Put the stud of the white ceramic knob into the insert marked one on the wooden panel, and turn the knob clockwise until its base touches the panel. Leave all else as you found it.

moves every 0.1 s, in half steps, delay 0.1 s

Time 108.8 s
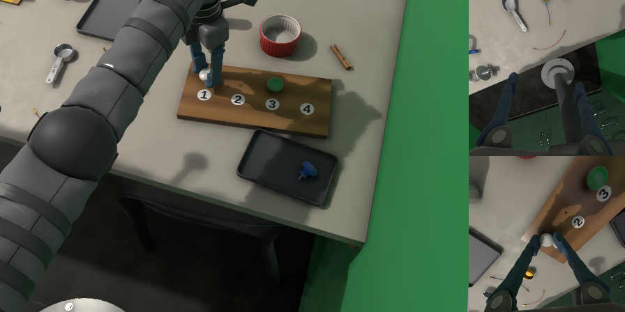C563 R485673387500600500558500419030e450613311 L397634351500600500563500423124e318578378

hold
hold
R500500500500492500500
R500500500500454500500
R500500500500410500500
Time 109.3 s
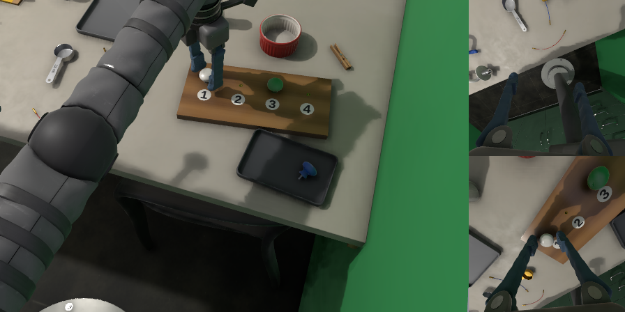C563 R485673387500600500564500423043e450614311 L397634351500600500563500423124e318578378

R500500500500378500500
R500498500500364500500
R500498500500362500500
R500498500500360500500
R500500500500360500500e508506497
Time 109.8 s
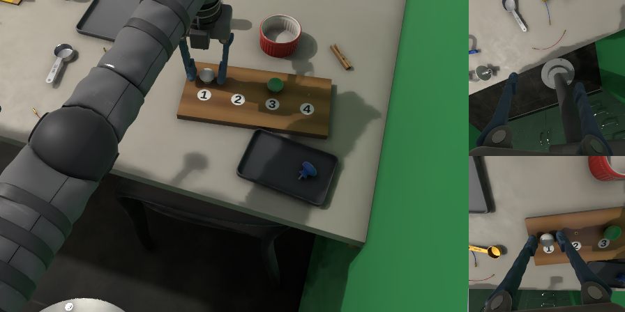C563 R485673387500600500600500508043e450613311 L397634351500600500563500423124e318578378

R500500500500360500500
R502500499500360500500
R500500500500360500500
R500500500500360500500
R500500500500360500500
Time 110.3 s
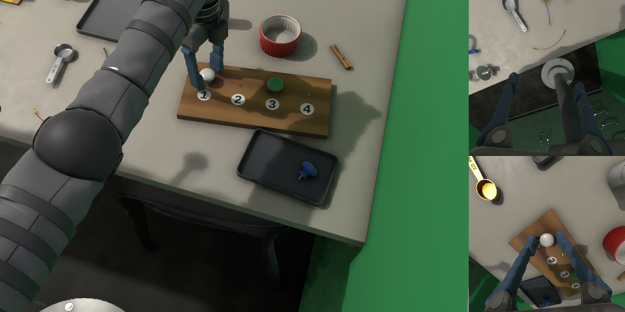C563 R485673387500600500543500590043e452614311 L397634351500600500563500423124e318578378

R500500500500362500500
R500500500500362500500
R500500500500360500500
R500500500500360500500
R500500500500360500500e512502496
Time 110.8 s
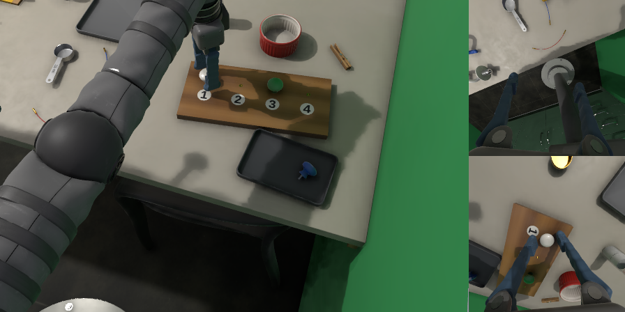C563 R485673387500600500445500583043e452615310 L397634351500600500563500423124e318578378

R500500500500360500500
R500500500500360500500
R498500501501360502500
R501498502501362502500
R503500500500362500500
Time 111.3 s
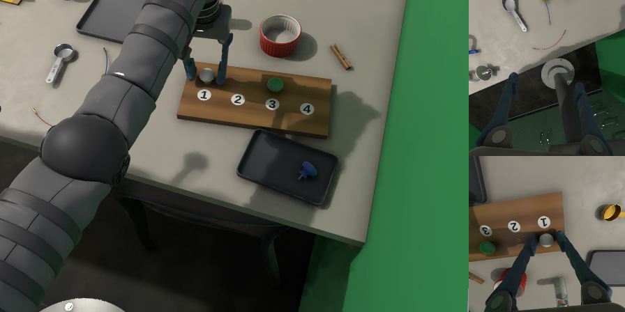C563 R485673387500600500400500495043e454616310 L397634351500600500563500423124e318578378

R502500499500360500500
R500500500500360500500
R500500500500360500500
R500498500500360500500
R498498501500360500500
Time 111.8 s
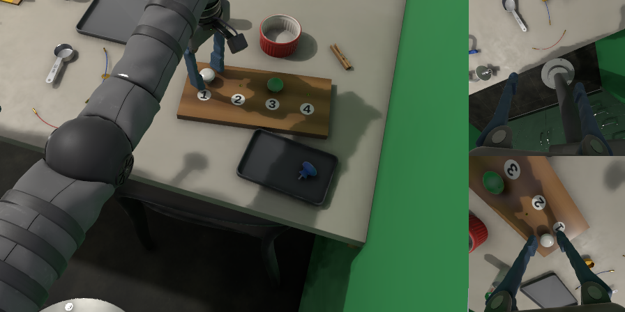C563 R485673387500600500453500412043e455616309 L397634351500600500563500423124e318578378

R500500500500368500500
R500500500500406500500
hold
hold
R499500498498496501484
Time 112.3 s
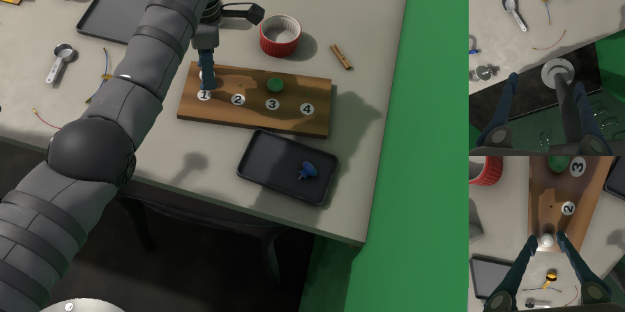C563 R485673387500600501513501401043e455616309 L397634351500600500563500423124e318578378

Re507494499
R500500500500500500500
hold
hold
hold
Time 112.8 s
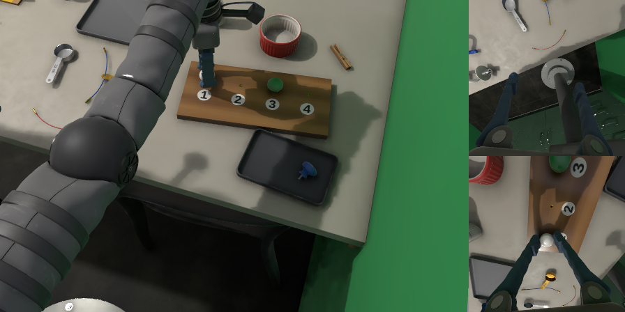C563 R485673387500600500514500401031e456615309 L397634351500600500563500423124e318578378

R500500500500508500500
R500500500500546500495
R500502500500590500500
R500502500500622500500
R500502500500636500500
R500502500500638500500
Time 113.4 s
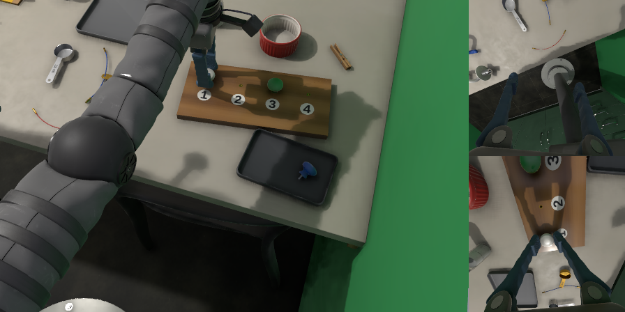C563 R485673387500600500463500407030e455615309 L397634351500600500563500423124e318578378

R500502500500640500500
R500502500500640500500
R500502500500640500500
R500502500500640500500
R500502500500640500500e500500500
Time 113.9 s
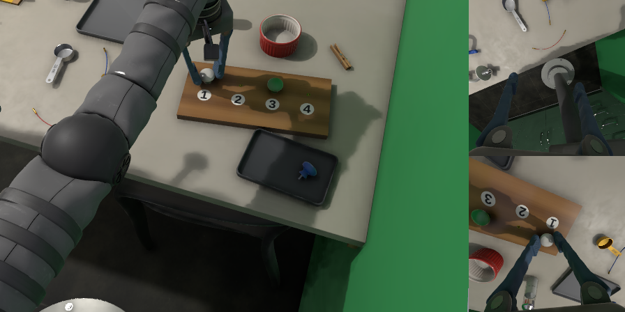C563 R485673387500600500401500485030e453615310 L397634351500600500563500423124e318578378

R500502500500640500500
R500502500500638500500
R500502500500638500500
R500502500500640500500
R500502500500640500500
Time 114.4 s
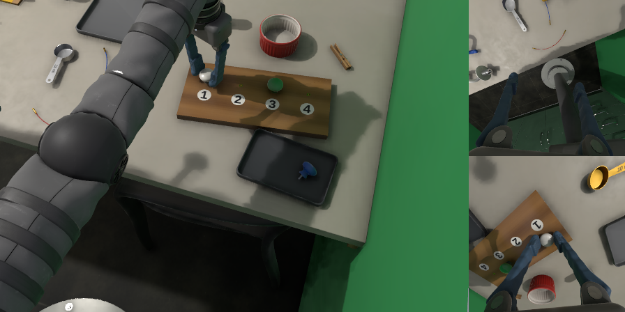C563 R485673387500600500436500577030e452615310 L397634351500600500563500423124e318578378

R500502500500640500500
R500504500500640500500
R500504500500640500500
R500504500500640500500
R500504500500640500500
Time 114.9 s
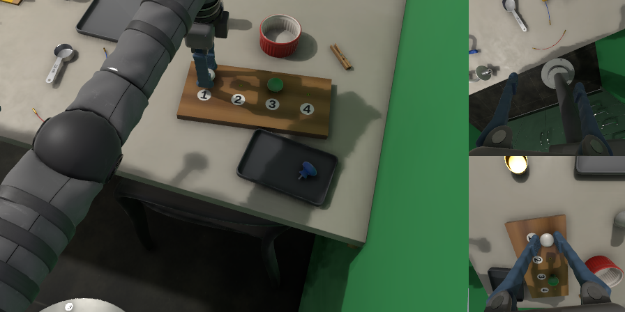C563 R485673387500600500534500594030e451614311 L397634351500600500563500423124e318578378

R500504500500640500500e502502499
R500504500500638500500
R500504500500638500500
R500504500500640500500
R500504500500640500500
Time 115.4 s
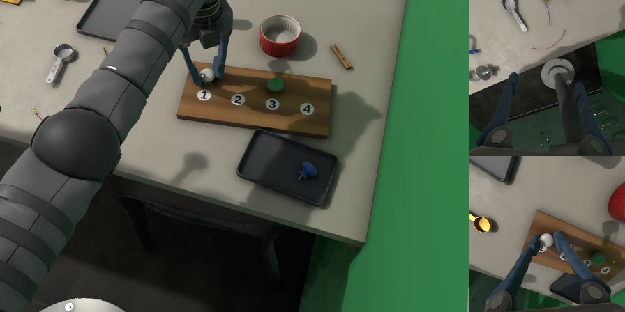C563 R485673387500600500598500519030e451614311 L397634351500600500563500423124e318578378

R500504500500640500500
R500504500500640500500
R500504500500632500500
R500504500500594500500
hold
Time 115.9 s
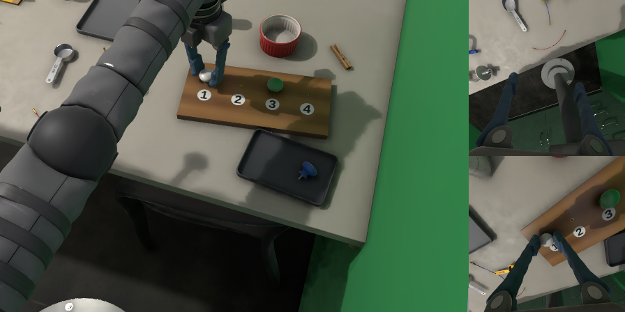C563 R485673387500600500568500427030e450613311 L397634351500600500563500423124e318578378

hold
R500504500500504500500
hold
hold
hold
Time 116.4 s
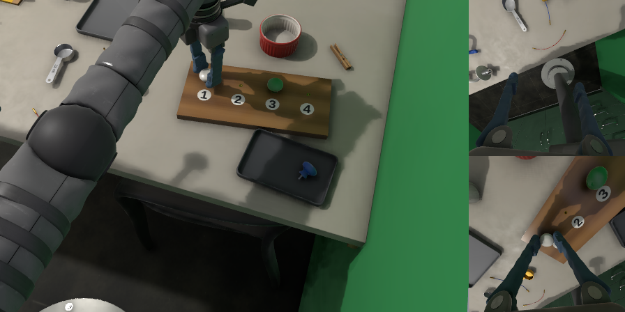C563 R485673387500600500558500418030e450613311 L397634351500600500563500423124e318578378

R500504500500498500512
hold
hold
hold
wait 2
R500500500500476500500
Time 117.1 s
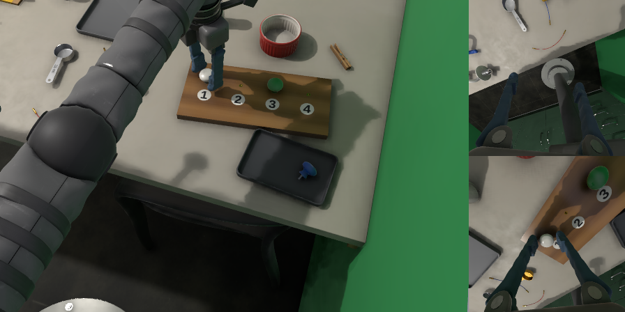C563 R485674387500600500558500419042e450613311 L397634351500600500563500423124e318578378

R500500500500432500500
R500500500500392500500
R500500500500368500500
R500500500500362500500e508506497
R500500500500360500500
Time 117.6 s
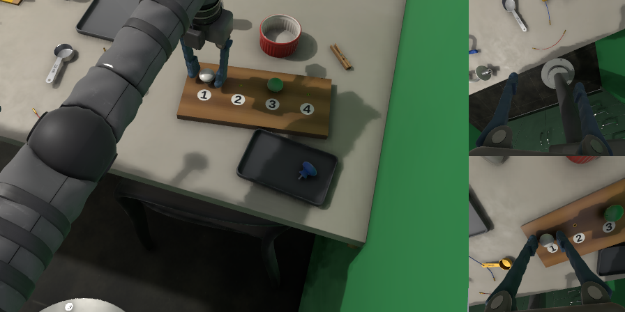C563 R485673387500600500597500478042e450614311 L397634351500600500563500423124e318578378

R500500500500360500500
R500500500500360500500
R500500500500360500500
R500500500500362500500
R500500500500362500500
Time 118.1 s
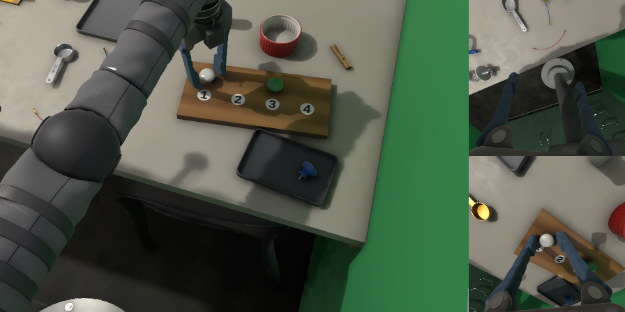C563 R485673387500600500569500572042e451614311 L397634351500600500563500423124e318578378

R500498500500360500500
R500498500500360500500
R500500500500360500500e509504495
R500500500500360500500
R500502500500360500500
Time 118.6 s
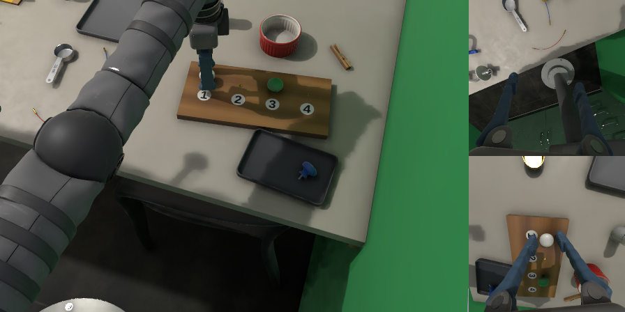C563 R485673387500600500473500596042e452614310 L397634351500600500563500423124e318578378

R500500500500360500500
R500500500500362500500
R500498500500362500500
R500500500500360500500
R500500500500360500500
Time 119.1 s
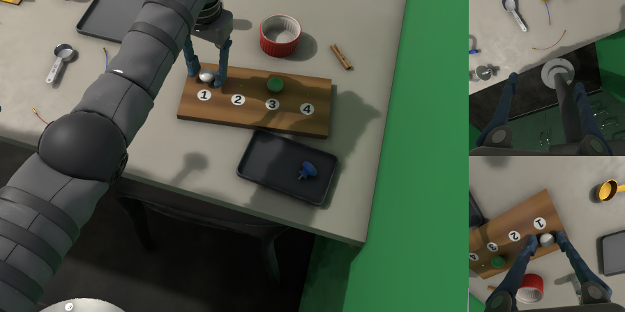C563 R485673387500600500403500526042e453614310 L397634351500600500563500423124e318578378

R500500500500360500500
R500500500500360500500e512502496
R500498500500360500500
R502500499500360500500
R500500500498362501500
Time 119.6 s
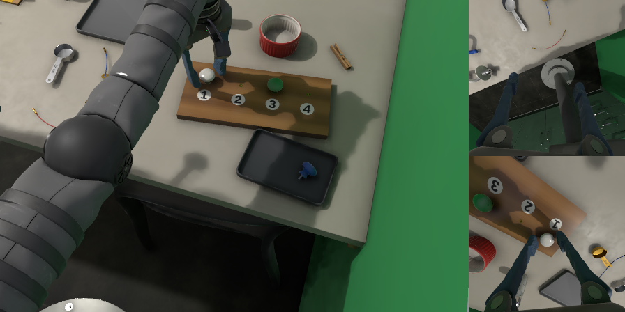C563 R485673387501600500428500430042e455616309 L397634351500600500563500423124e318578378

R500500500498362501500
R500498500500360500500
R500500500501384502500
R500500500500428500500
hold
